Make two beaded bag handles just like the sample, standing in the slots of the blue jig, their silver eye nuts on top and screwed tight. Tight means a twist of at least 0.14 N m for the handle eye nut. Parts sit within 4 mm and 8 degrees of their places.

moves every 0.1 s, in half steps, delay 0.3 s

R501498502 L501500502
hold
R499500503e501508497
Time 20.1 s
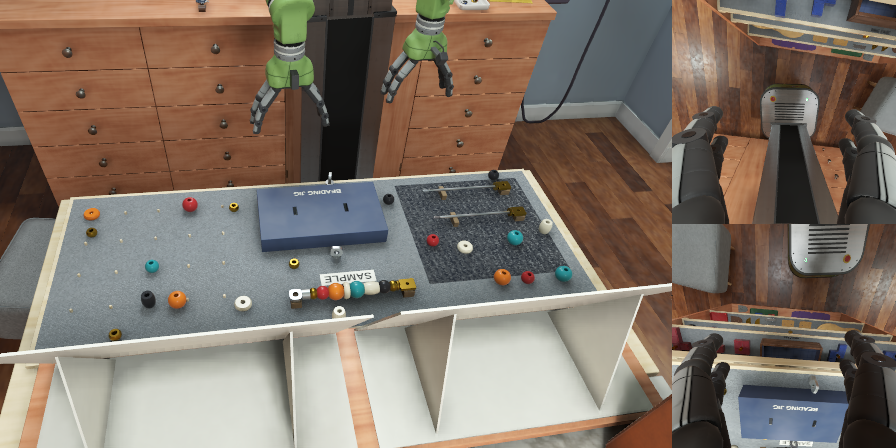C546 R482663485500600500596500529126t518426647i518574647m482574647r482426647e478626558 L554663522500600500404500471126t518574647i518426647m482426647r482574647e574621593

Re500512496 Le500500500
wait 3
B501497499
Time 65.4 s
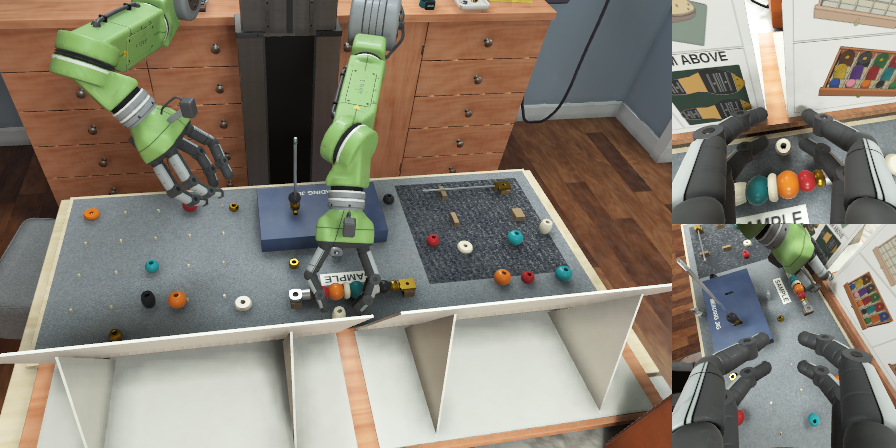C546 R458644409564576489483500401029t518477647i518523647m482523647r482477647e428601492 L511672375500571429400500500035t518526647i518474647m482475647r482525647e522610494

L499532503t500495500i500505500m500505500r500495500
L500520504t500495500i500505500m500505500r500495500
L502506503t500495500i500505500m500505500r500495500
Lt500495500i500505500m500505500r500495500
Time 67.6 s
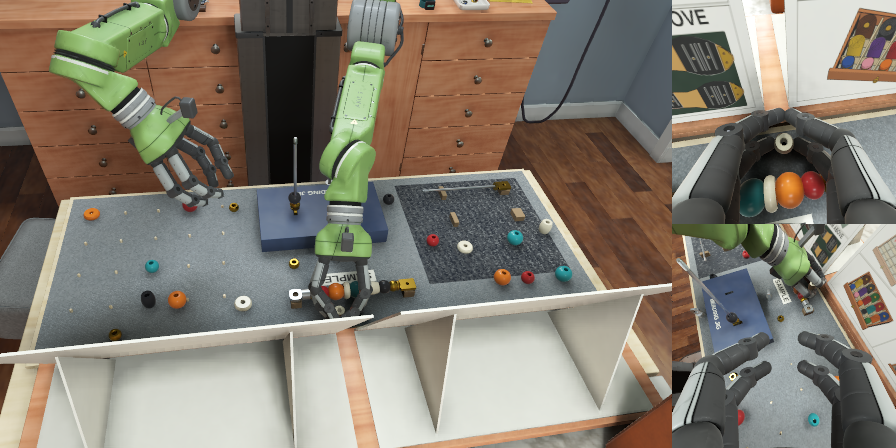C546 R458644408564576489483500401029t518477647i518523647m482523647r482477647e428601492 L511680375500571429400500500000t518507646i518494646m482483646r482517646e522612492

L491432524500520500500e512508532
L485434539500530500500
L481436543500536500500
L479444547500540500500
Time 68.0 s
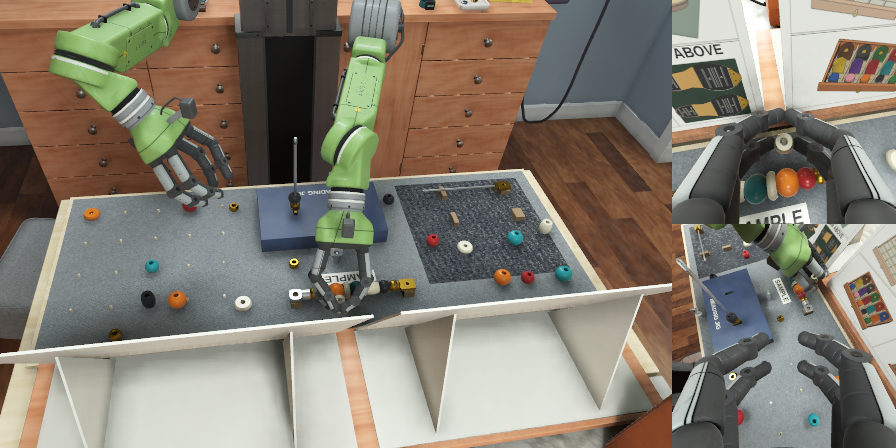C546 R458644408564576489483500401029t518477647i518523647m482523647r482477647e428601492 L510670377496571430400500506000t518507646i518494646m482483646r482517646e523613497

L478444545500540500500
L478444545500540500500
L478444545500542500500
L480444546501542502500
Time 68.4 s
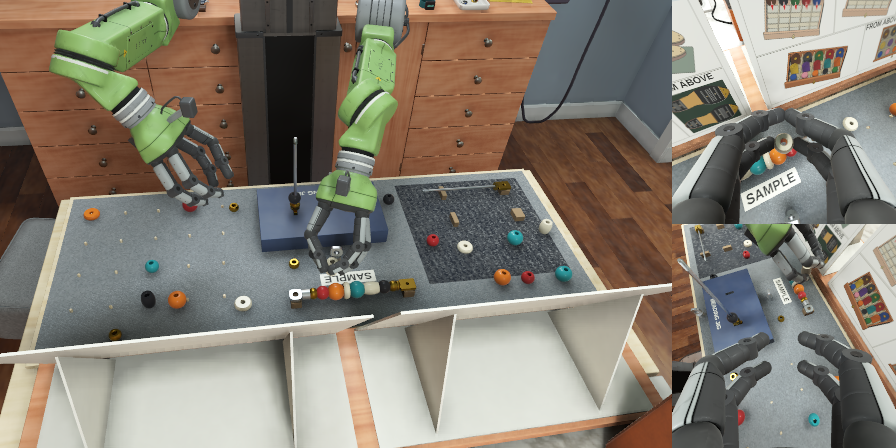C546 R458644409564576489483500401029t518477647i518523647m482523647r482477647e428601492 L505658386477571433405500532000t518507646i518494646m482483646r482517646e526613506

L479444547501540502500
L479444547501540502500
L479444547500540500500
L479446547502540499500
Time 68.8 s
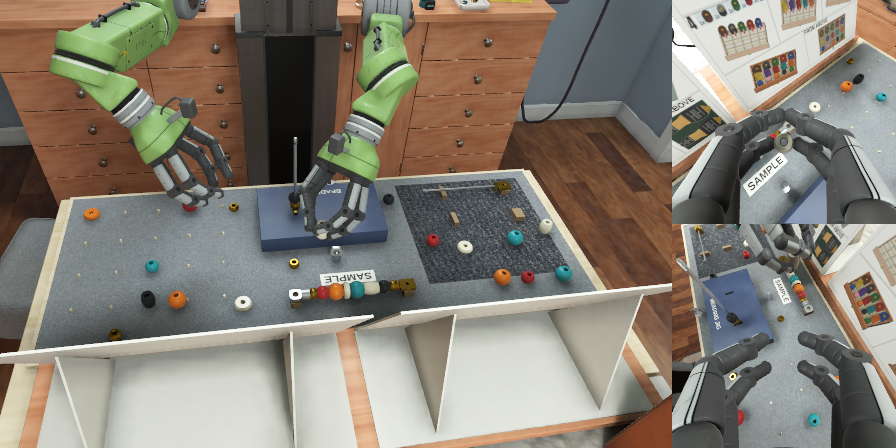C546 R458644408564576489483500401029t518477647i518523647m482523647r482477647e428601492 L500646396459570442419501558000t518507646i518494646m482483646r482517646e529611510

L480446546503542501500
L479444547501542502500
L476446551501540502500
L472454560502536499500
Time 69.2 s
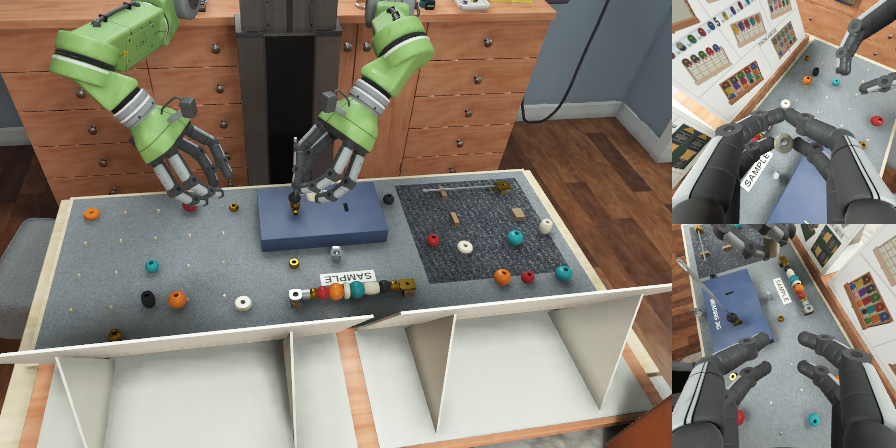C546 R458644409564576489483500401029t518477647i518523647m482523647r482477647e428601492 L495635406445571456439501579000t518507646i518494646m482483646r482517646e530607509

L468466572502530499500
Re501498497 L465482578503524501500e493510527
L466498573
L473508557
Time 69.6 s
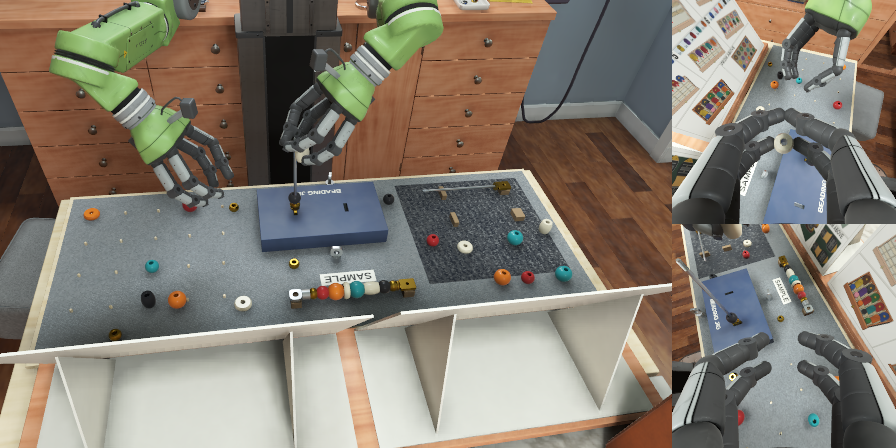C546 R458644408564576489483500401029t518477647i518523647m482523647r482477647e428601492 L489625419436571471460501592000t518507646i518494646m482483646r482517646e530602511

L486506531
L496504509501502502500
hold
L501500502
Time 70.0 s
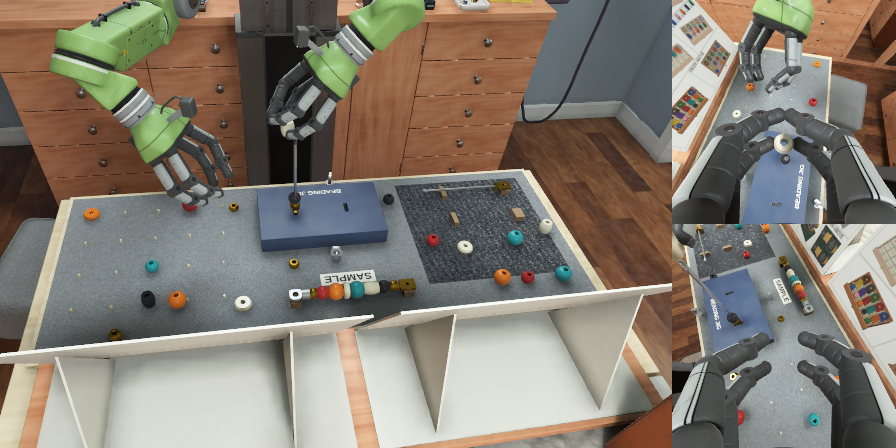C546 R458644409564576489483500401029t518477647i518523647m482523647r482477647e428600492 L483625430434571475465501594000t518507646i518494646m482483646r482517646e529606519

hold
hold
hold
hold
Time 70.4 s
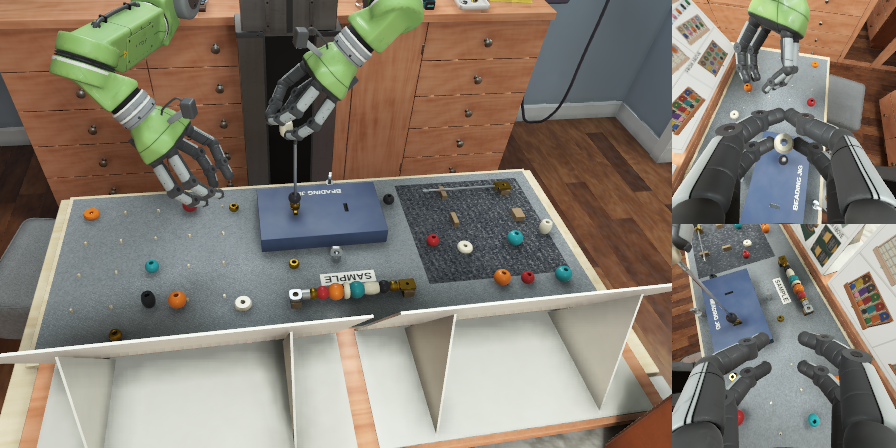C546 R458644408564576489483500401029t518477647i518523647m482523647r482477647e428600492 L483626430433571476466500594000t518507646i518494646m482483646r482517646e529606519

hold
L515506505
L527512510
L522516510
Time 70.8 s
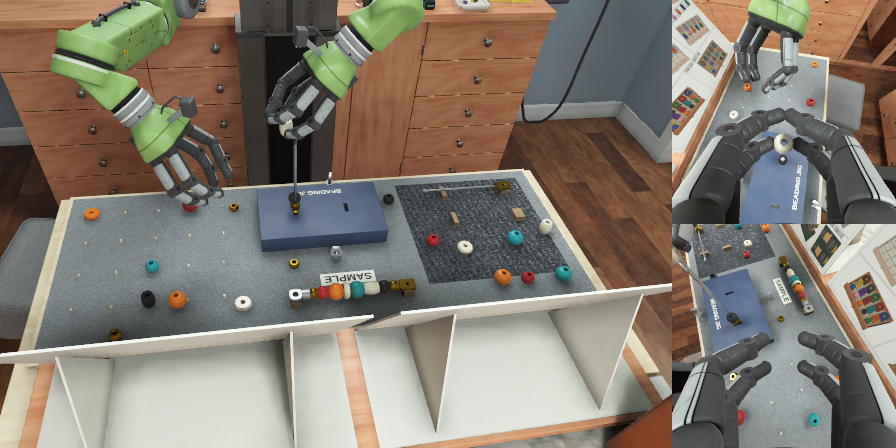C546 R458644409564576489483500401029t518477647i518523647m482523647r482477647e428600492 L483626430433571476466500594000t518507646i518494646m482483646r482517646e529606519

L509520508
L503532505
L502546503499500503500
L504558502495500515500
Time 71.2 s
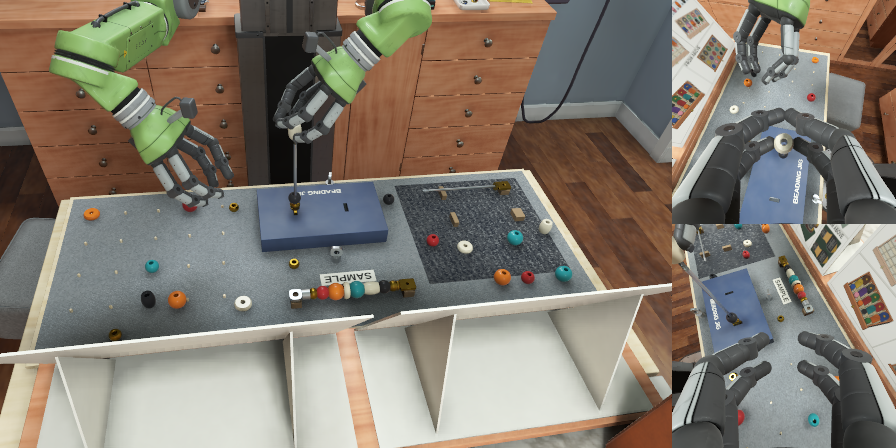C546 R458644409564576489483500401029t518477647i518523647m482523647r482477647e428600492 L487629432433570476466500594000t518507646i518494646m482483646r482517646e530608521

L506568503491500524500
L506582506491500521500
L506590506495500515500
L502584503
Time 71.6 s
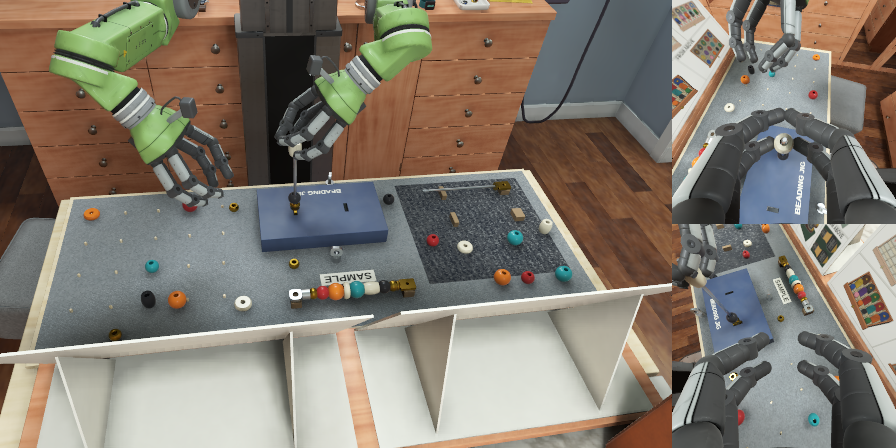C546 R458644408564576489483500401029t518477647i518523647m482523647r482477647e428600492 L487641432427563474466500594000t518507646i518494646m482483646r482517646e531614525

L501568502497498502500
L499538503
L500514504
L502500503500500500500
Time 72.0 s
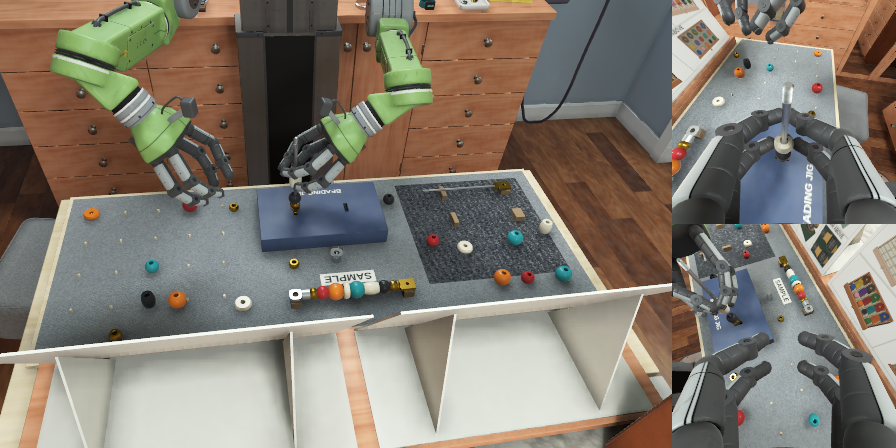C546 R458644409564576489483500401029t518477647i518523647m482523647r482477647e428600492 L487658432423557472466500594000t518507646i518494646m482483646r482517646e532621527

hold
hold
hold
hold
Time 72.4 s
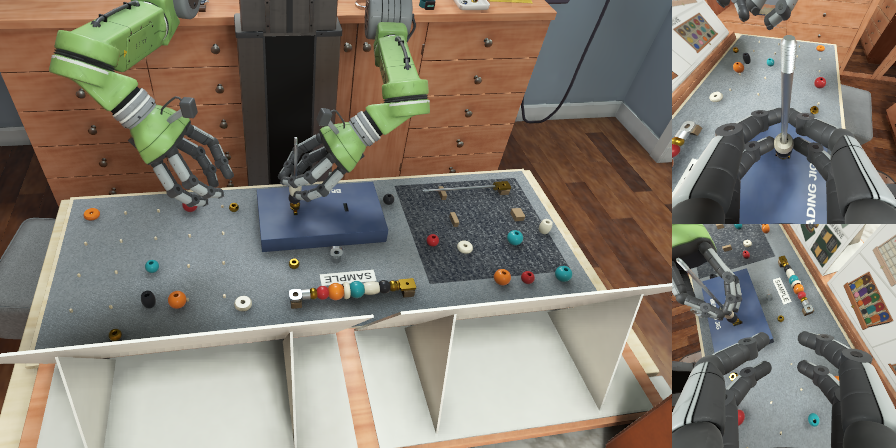C546 R458644409564576489483500401029t518477647i518523647m482523647r482477647e428600492 L488660432423557472466500594000t518507646i518494646m482483646r482517646e532622527

hold
L499498503
Lt500502500i500498499m500501499r500499499
Lt500512501i500488501m500494500r500505500
L501498502t500518501i500479501m500489501r500511501
Lt500519500i500480501m500489500r500511500
Lm500492500r500508500
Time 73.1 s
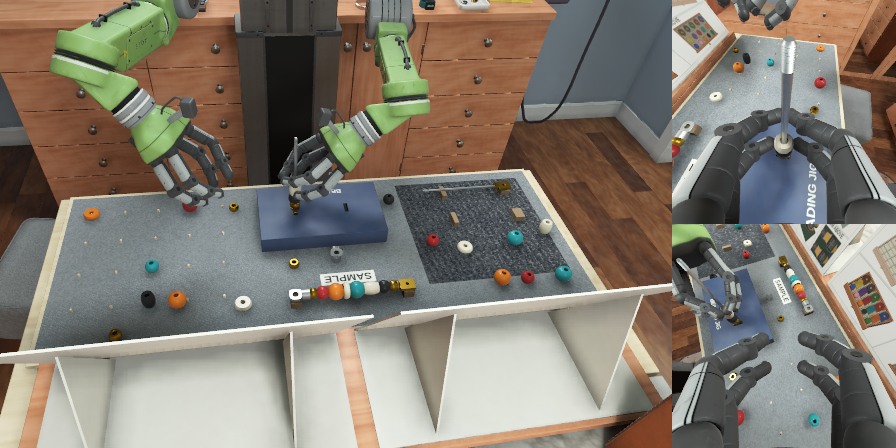C546 R458644409564576489483500401029t518477647i518523647m482523647r482477647e428600492 L487660432423557472466500594003t518510646i518491646m482482646r482518646e532622527

hold
Lt500501500
hold
hold
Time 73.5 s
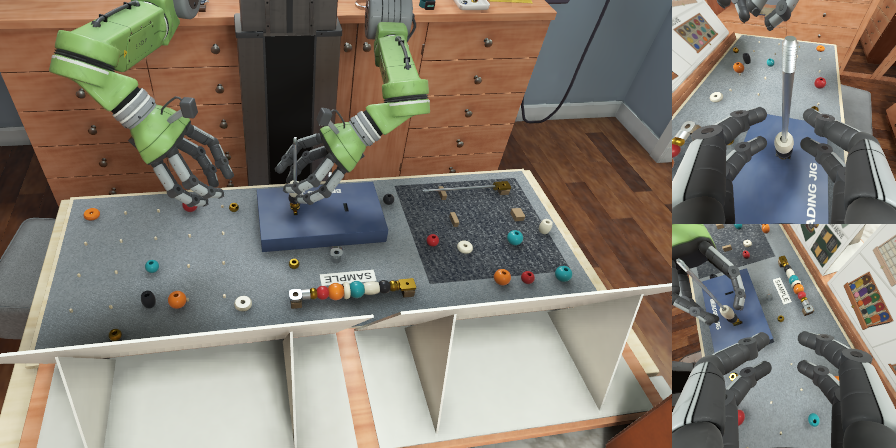C546 R458644408564576489483500401029t518477647i518523647m482523647r482477647e428600492 L487660432423557472466500594041t518529646i518472647m482471646r482529646e532622527

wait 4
L502498503
L519496510
L542492517
L563490521500498500500
L575492521
L589496511500492500500
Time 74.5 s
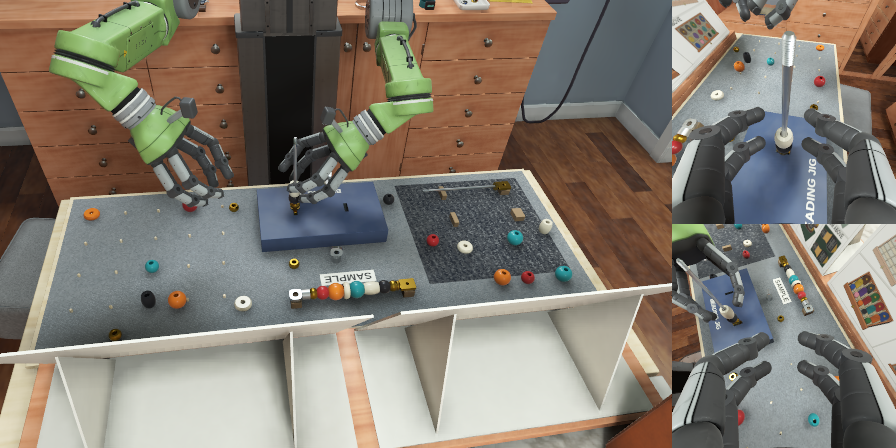C546 R458644408564576489483500401029t518477647i518523647m482523647r482477647e428600492 L492660433423557472466500594041t518529646i518471647m482471646r482529646e533622528

L601500499500486500500
L609500492500484500500
L612502490502484499500
L614502489502482499500
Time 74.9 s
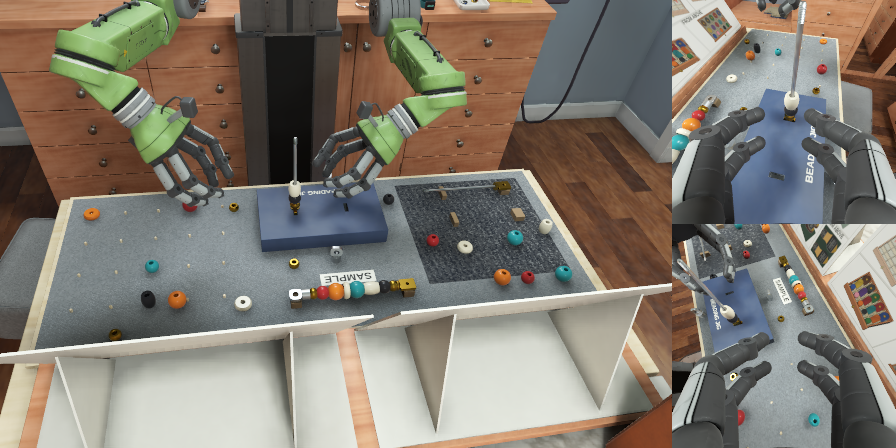C546 R458644409564576489483500401029t518477647i518523647m482523647r482477647e428600492 L510659435425557467460500592041t518529646i518471647m482471646r482529646e536621531

L614502489500482500500
L612502490499482498500
L611502491499482498500
L611502491501482497500
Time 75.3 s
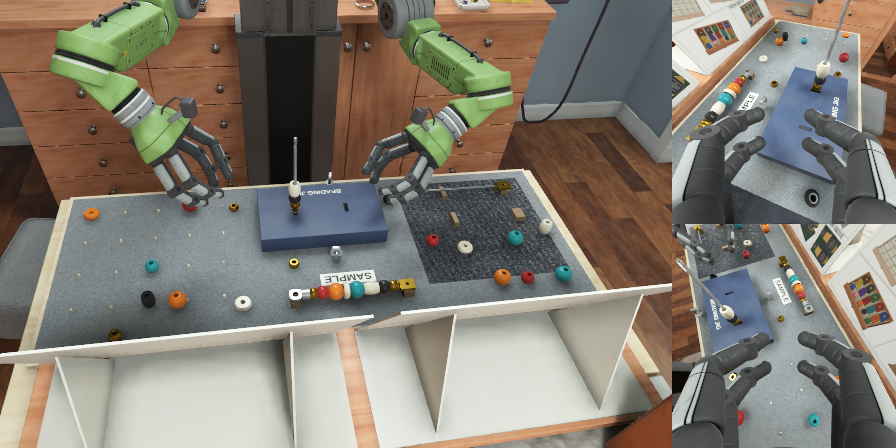C546 R458644408564576489483500401029t518477647i518523647m482523647r482477647e428600492 L534659433429557458449500586041t518529646i518471647m482471646r482529646e543620527

L612502490502482499500
L612502490500480500500
L611502491499480498500
L609502492501482497500
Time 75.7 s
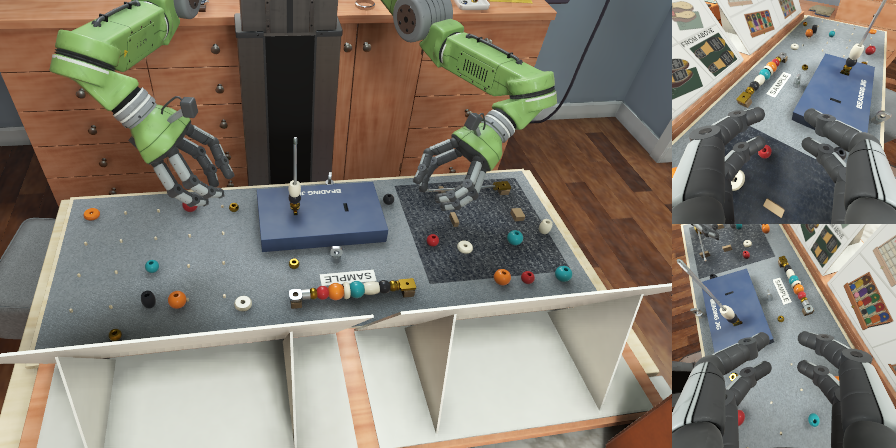C546 R458644409564576489483500401029t518477647i518523647m482523647r482477647e428600492 L558660430435557450439500579041t518529646i518471647m482471646r482529646e552618523

L611504491501482497500
L603514491499482498500
L592526491499484498500
L561544494501488497500
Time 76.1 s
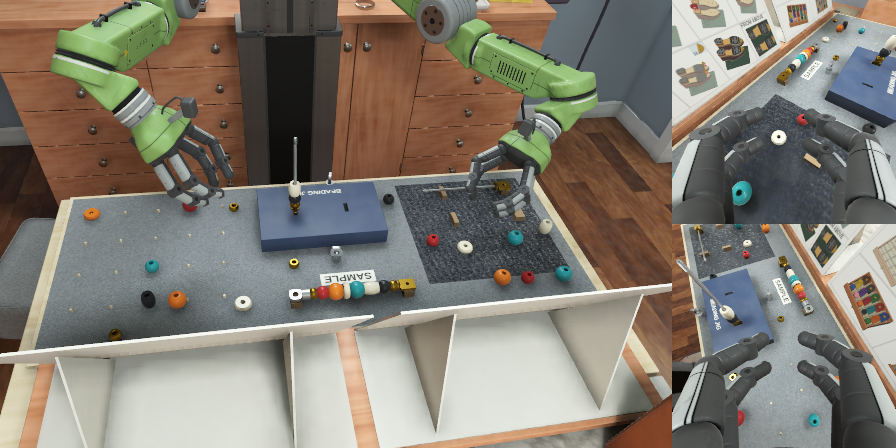C546 R458644409564576489483500401029t518477647i518523647m482523647r482477647e428600492 L583661428442557442429500570041t518529646i518471647m482471646r482529646e564615518

L529556497
L505544501
hold
hold
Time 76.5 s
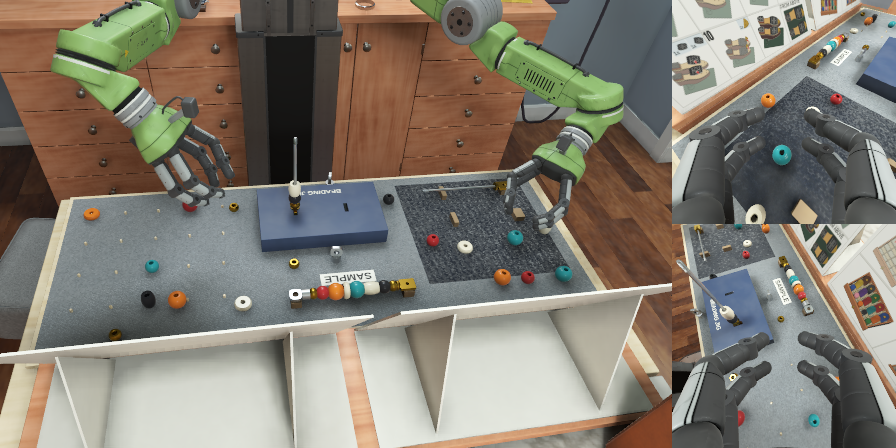C546 R458644408564576489483500401029t518477647i518523647m482523647r482477647e428600492 L597670426447557438424500565041t518529646i518471647m482471646r482529646e573614514

hold
hold
hold
L497498499
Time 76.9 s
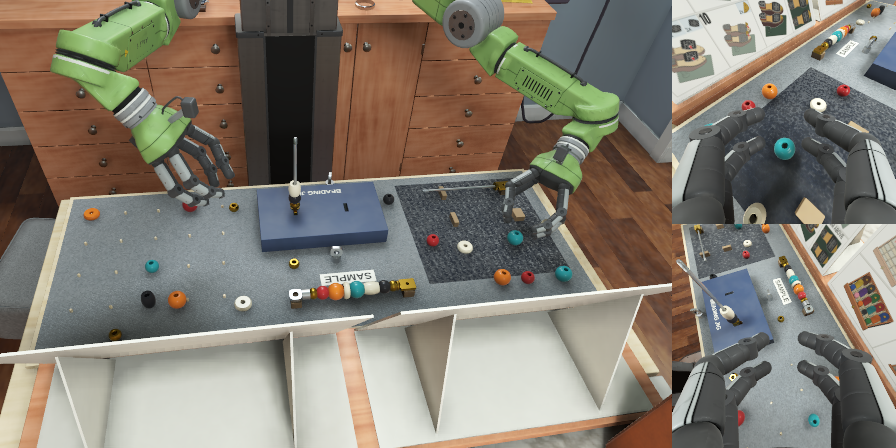C546 R458644409564576489483500401029t518477647i518523647m482523647r482477647e428600492 L597672426447558437423500564041t518529646i518471647m482471646r482529646e573615514

L496498498
hold
hold
hold
L496512505t500496500i500505500m500504500r500496500
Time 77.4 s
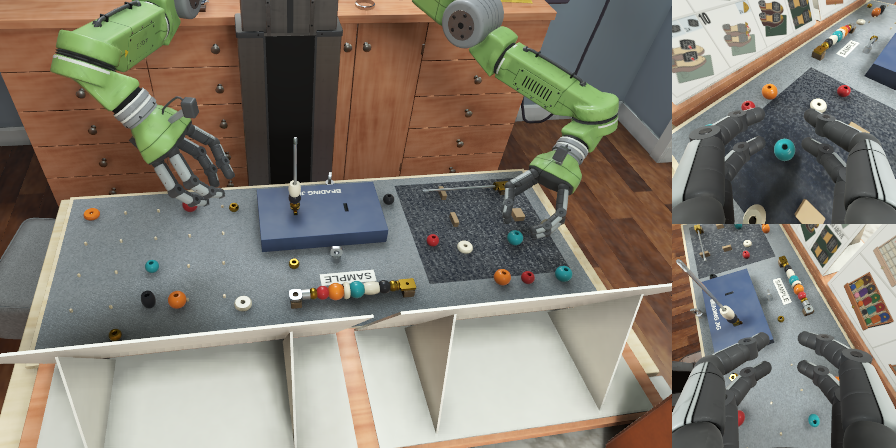C546 R458644408564576489483500401029t518477647i518523647m482523647r482477647e428600492 L596672426448558437423500564041t518529646i518471647m482471646r482529646e573614514

L494526506499500503500t500495500m500505500r500495500
L496534505t500495500i500505500
L499532503t500495500i500505500m500505500r500495500
L498520501t500495500i500505500m500505500r500496500
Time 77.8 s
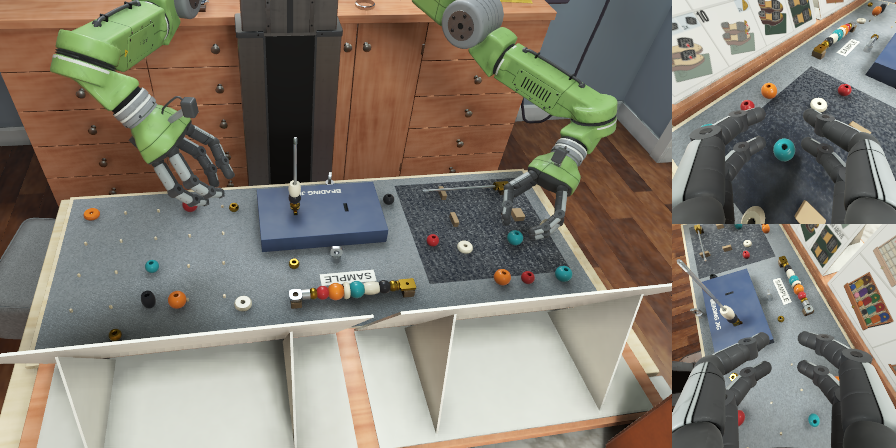C546 R458644409564576489483500401029t518477647i518523647m482523647r482477647e428600492 L596675426447557437423500564035t518526646i518474647m482473646r482527646e574615514

Lt500495500i500505500r500496500
Lt500495500i500505500m500505500r500496500
Lt500495500i500505500m500505500r500495500
Lt500495500i500505500m500499500r500501500
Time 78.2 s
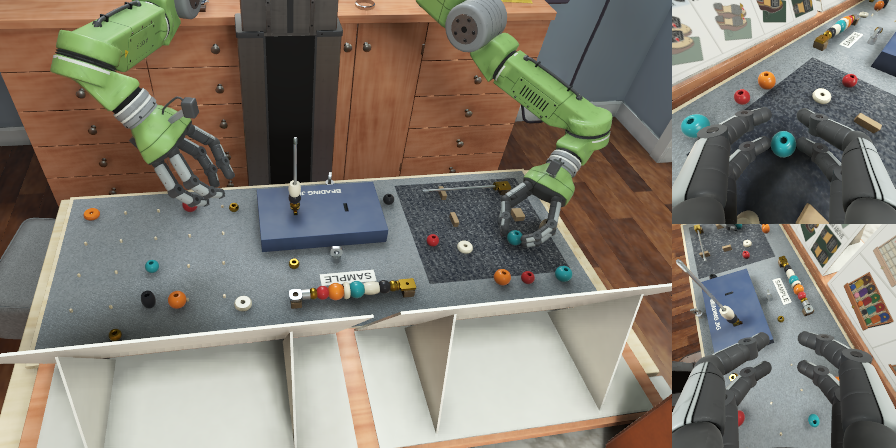C546 R458644408564576489483500401029t518477647i518523647m482523647r482477647e428600492 L596680426447557437423499564024t518519646i518480647m482479646r482522646e575616513

Lt500495500i500505500m500499500r500501500
Lt500495500i500505500
Lt500495500i500505500
Lt500495500i500505500
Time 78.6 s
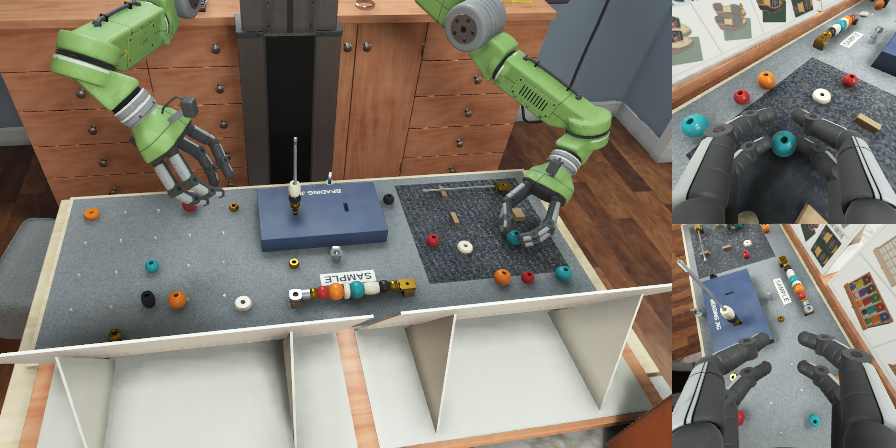C546 R458644409564576489483500401029t518477647i518523647m482523647r482477647e428600492 L596680426447557437423500564012t518513646i518486647m482478647r482522647e575616513

Lt500495500i500505500
Lt500495500i500505500
Lt500499499i500502499m500504499r500497499
Lt500496498i500508497m500510498r500491498
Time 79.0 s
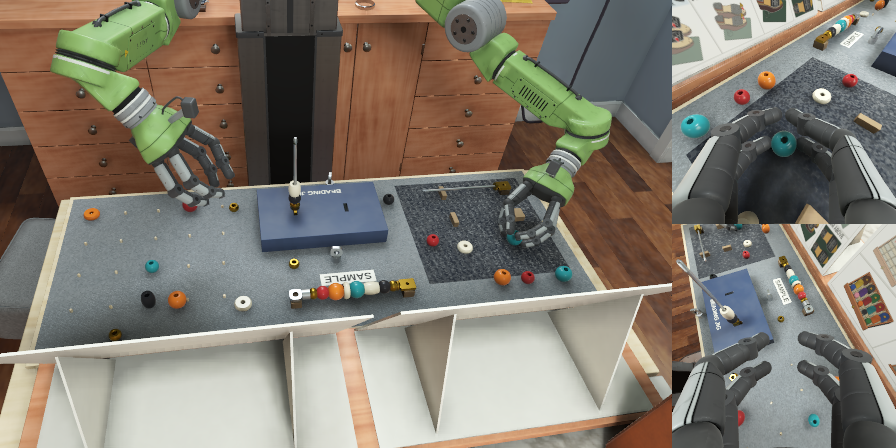C546 R458644409564576489483500401029t518477647i518523647m482523647r482477647e428600492 L596680426447557437423499564000t518507647i518491647m482478647r482522647e575616513

Lt500498500i500504500m500506500r500495500
Lt500497499i500505498m500504499r500496499
Li500505497m500505498r500495498
Lt500496498
